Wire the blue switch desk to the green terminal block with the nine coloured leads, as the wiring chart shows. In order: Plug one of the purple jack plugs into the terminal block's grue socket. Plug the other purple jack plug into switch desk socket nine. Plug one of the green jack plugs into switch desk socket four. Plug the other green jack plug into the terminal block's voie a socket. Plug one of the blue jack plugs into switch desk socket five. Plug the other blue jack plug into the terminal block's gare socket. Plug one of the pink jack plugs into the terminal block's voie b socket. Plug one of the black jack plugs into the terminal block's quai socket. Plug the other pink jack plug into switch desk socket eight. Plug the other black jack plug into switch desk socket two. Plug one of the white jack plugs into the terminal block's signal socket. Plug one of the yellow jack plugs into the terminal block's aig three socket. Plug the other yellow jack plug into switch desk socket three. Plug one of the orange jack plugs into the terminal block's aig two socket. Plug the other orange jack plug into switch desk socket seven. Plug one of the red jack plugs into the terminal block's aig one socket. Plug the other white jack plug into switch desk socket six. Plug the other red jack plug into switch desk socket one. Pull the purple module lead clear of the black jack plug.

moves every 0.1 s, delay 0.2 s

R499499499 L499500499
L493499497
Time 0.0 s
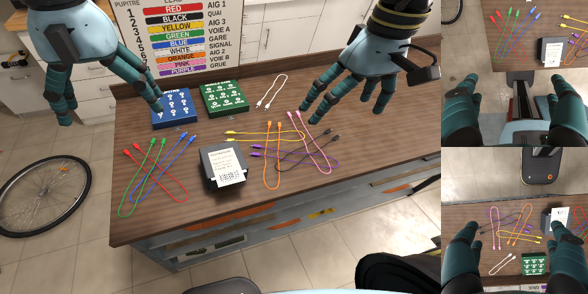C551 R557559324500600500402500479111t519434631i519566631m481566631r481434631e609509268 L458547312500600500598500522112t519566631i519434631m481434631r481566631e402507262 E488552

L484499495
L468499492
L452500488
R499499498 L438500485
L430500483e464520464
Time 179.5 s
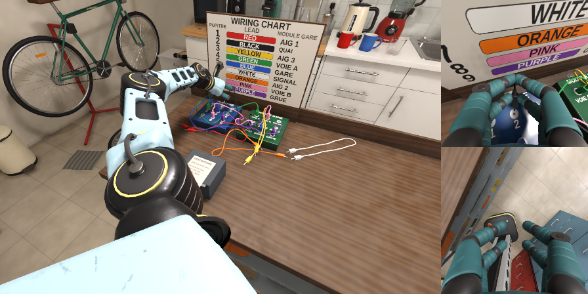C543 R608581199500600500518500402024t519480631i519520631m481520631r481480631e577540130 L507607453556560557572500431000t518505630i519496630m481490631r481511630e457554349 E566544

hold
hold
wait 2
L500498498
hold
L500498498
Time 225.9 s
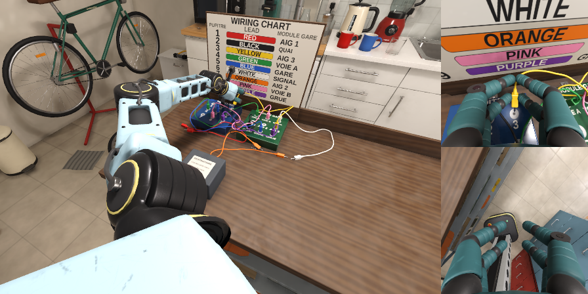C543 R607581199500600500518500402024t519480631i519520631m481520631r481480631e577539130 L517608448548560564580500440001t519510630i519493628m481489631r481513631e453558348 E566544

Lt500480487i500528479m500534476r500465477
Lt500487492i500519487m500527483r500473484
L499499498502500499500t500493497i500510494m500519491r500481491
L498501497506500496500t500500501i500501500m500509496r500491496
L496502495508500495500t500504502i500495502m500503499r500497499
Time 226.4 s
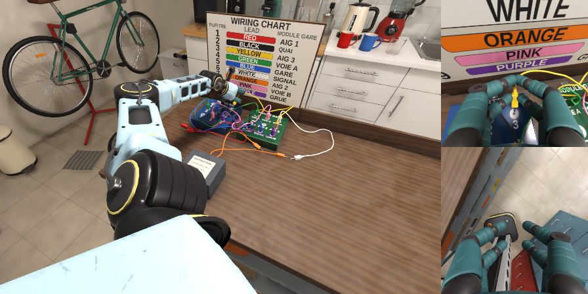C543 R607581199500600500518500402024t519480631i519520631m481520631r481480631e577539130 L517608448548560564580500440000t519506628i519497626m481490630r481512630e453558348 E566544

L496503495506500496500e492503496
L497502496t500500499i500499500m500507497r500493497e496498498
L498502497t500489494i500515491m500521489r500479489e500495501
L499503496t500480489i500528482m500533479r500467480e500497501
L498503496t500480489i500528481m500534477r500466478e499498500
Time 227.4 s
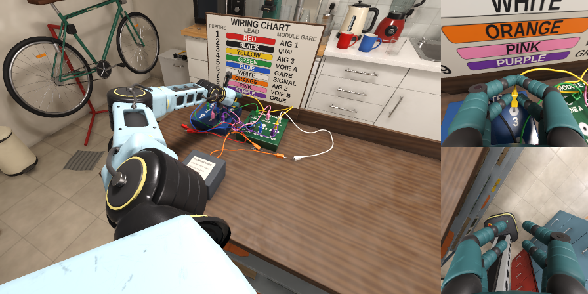C543 R607582199500600500518500402024t519480631i519520631m481520631r481480631e577540130 L516610446551553568580500440000t519506628i519497627m481490630r481511630e449560346 E566544

L492503490t500479489i500529481e491501495
L494504492i500529480e493499495
L496506495t500479488
L498506498t500478487i500530479
hold
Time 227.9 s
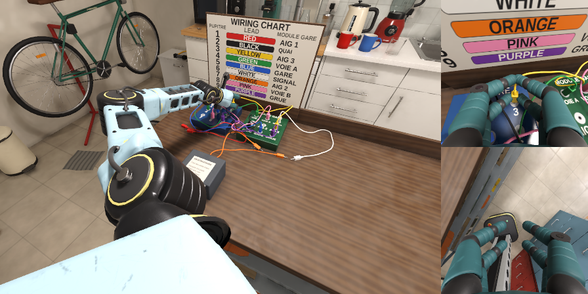C543 R608581199500600500518500402024t519480631i519520631m481520631r481480631e577540130 L513610443551552569580500440000t519506629i519496628m481490630r481511630e445560343 E566544

hold
hold
hold
hold
L498505498
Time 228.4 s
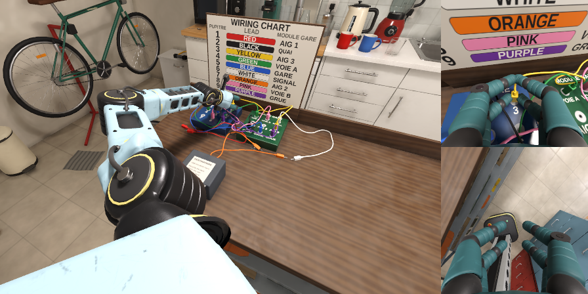C543 R608582199500600500519500402024t519480631i519520631m481520631r481480631e577540130 L513611443551552569580500440000t519506629i519496629m481490630r481511630e445560344 E566544

L498508498
L498511499
L499512501e506494504
L499512501e507494506
L500513502
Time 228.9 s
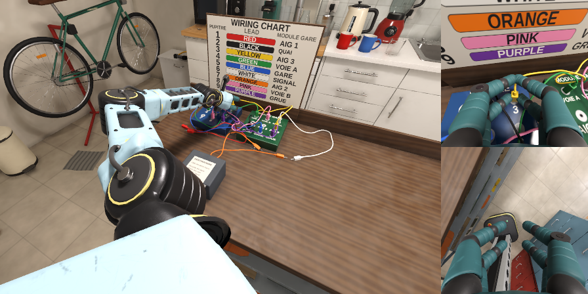C543 R608582199500600500518500402024t519480631i519520631m481520631r481480631e577540131 L513612443551552569580500440000t519506629i519496629m481490630r481511630e446560344 E566544

L501511503
hold
L500511503
hold
hold
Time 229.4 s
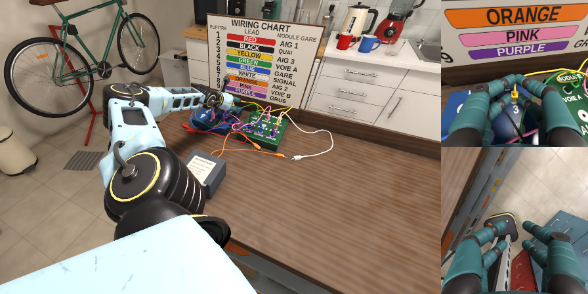C543 R608582199500600500518500402024t519480631i519520631m481520631r481480631e577540132 L514613444551552569580501440000t519506629i519496629m481490630r481511630e448558347 E566544

hold
hold
L500506500t500481489i500527482m500531480r500471482
L500501499t500494496i500511493m500516491r500484492
L500499499t500509501i500491501m500498499r500502500
L498498498t500514502i500484503m500491501r500509502
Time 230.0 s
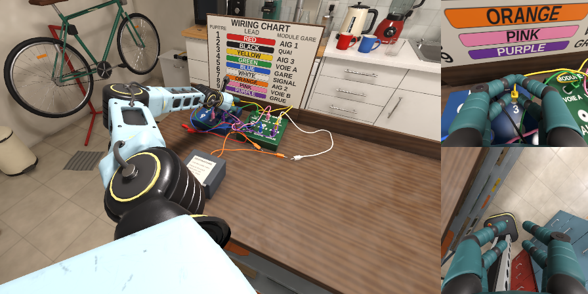C543 R608582199500600500518500402024t519480631i519520631m481520631r481480631e577540131 L514613444550553569580501440000t519506629i519496629m481489630r481511630e448558346 E566544

L494493492t500514502m500490501r500511502
L489485483m500491501r500509501
L483473469498500501500t500503500m500493500r500504500
L482464458495499503500t500499500i500498500m500495500r500500499
L493462448488498508500r500499500
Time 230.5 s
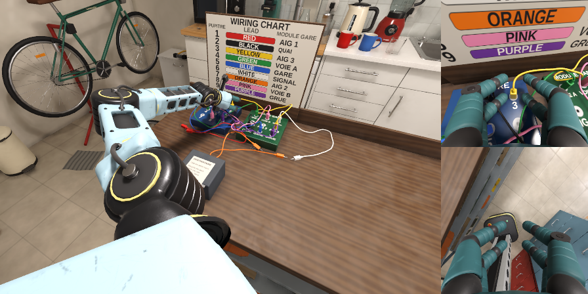C543 R607581199500600500518500402024t519480631i519520631m481520631r481480631e576540130 L511610439550553568580500440024t519522631i519481631m481480631r481521631e443559342 E566544

L509465444482496513500m500500501
L524476443475495517500m500503500
L533486444471494520500
L537495444468493521500m500503500
L539501444467493521500
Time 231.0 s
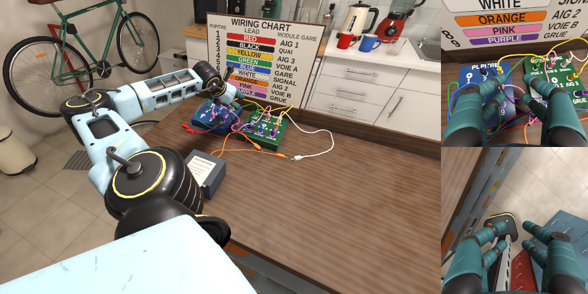C543 R608581199500600500518500402024t519480631i519520631m481520631r481480631e577540130 L513598418537574556583500445024t519520631i519480631m481477631r481520631e434558336 E566544

L538508444467494519500m500501500
L537515445469494518500
L532526452474495515500
L526533461480496511500
L516534474487498506500
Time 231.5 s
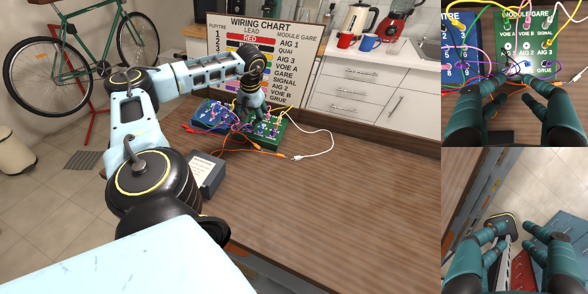C543 R607581199500600500518500402024t519480631i519520631m481520631r481480631e577540130 L528601395510598518588500453024t519520631i519480631m481480631r481520631e452551348 E566544

L508529485493499503500
L502519493
L500510497
hold
L500501499
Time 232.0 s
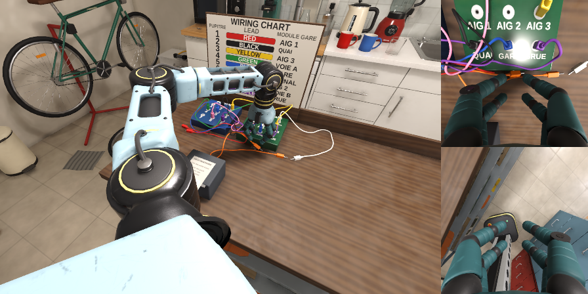C543 R607581199500600500518500402024t519480631i519520631m481520631r481480631e576540130 L533613386501600504589501455024t519520631i519480631m481480631r481520631e463551352 E566544

hold
L499500499
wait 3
L505504493
L511510488
L513514487
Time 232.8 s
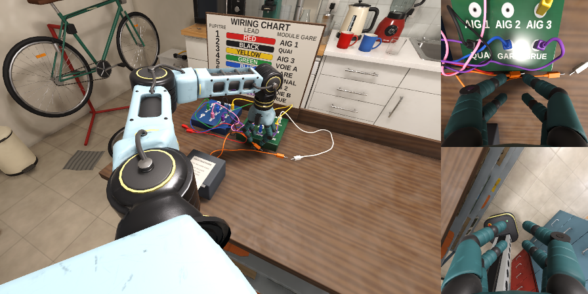C543 R607581199500600500518500402024t519480631i519520631m481520631r481480631e577540130 L533614386501600503589500455024t519520631i519480631m481480631r481520631e463551352 E566544

L512516490
L507515494
L503514497
L500512499
L499511498
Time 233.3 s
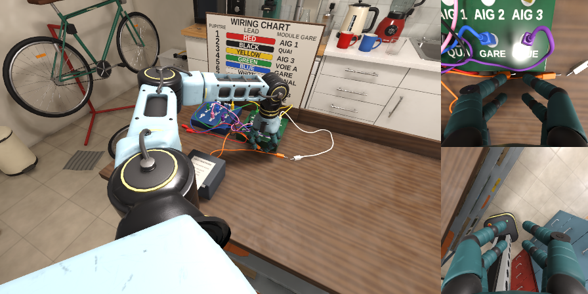C543 R607581199500600500519500402024t519480631i519520631m481520631r481480631e576540130 L537619382501600503589501455024t519520631i519480631m481480631r481520631e466552352 E566544

L498511497
L498510497
L497509496i500498501
L496509494i500495502
L494508491
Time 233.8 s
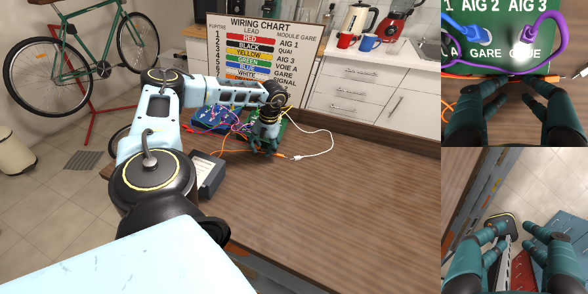C543 R607581199500600500518500402024t519480631i519520631m481520631r481480631e577540130 L538624382501600504589500455021t519520631i519483630m481480631r481520631e467553353 E566544

L491507487i500490503
L489506484i500488504
L487504481i500485505
L488501481i500493502
L490498481i500497501
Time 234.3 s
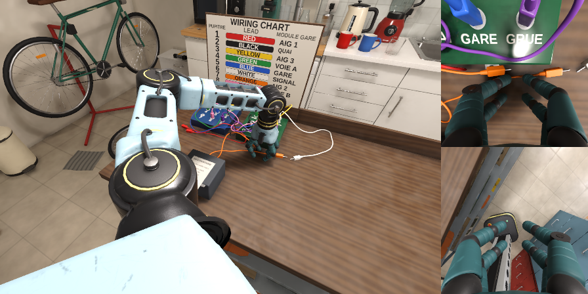C543 R607582199500600500518500402024t519480631i519520631m481520631r481480631e576540130 L535626377501600504589501455021t519520631i519483630m481480631r481520631e464553352 E566544

L493490486t500501500i500498500
L497480494499499500500i500499500
L498470501501493499500i500501500
L498465505504485498500i500502500
L496469506508474498500
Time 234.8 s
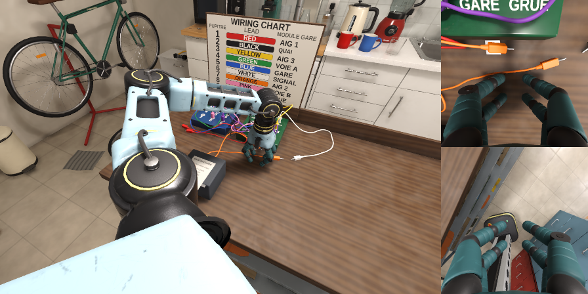C543 R607581199500600500518500402024t519480631i519520631m481520631r481480631e577540130 L532624371502600504590500456026t519520631i519478632m481480631r481520631e459552350 E566544

L494475506511465497500
L494483505513460498500
L494487505513458500500
L496489506513458501500
L497490506513460503500
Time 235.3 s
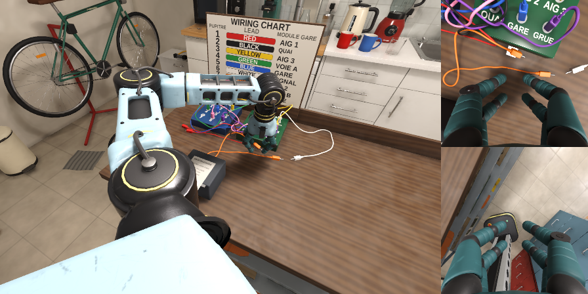C543 R607581199500600500518500402024t519480631i519520631m481520631r481480631e577540130 L531612374501599516600500492025t519520631i519479632m481480631r481520631e455551349 E566544

L497492506512464504500
L498493507510469504500
Re499500500 L499494508507477503500e519497505
L500496508505485502500
L499499506503492502500
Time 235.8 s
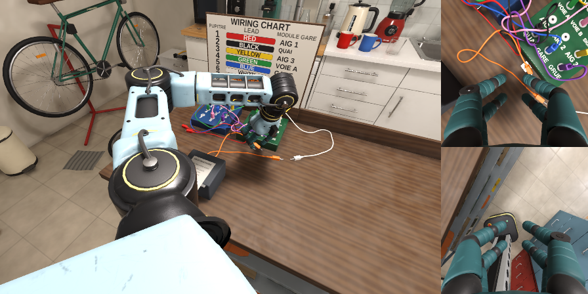C543 R607581199500600500519500402024t519480631i519520631m481520631r481480631e577540130 L529608377486595529591500542025t519520631i519479632m481480631r481520631e462551351 E566544

L499502503
L499502500
L500501499500500500500
hold
hold
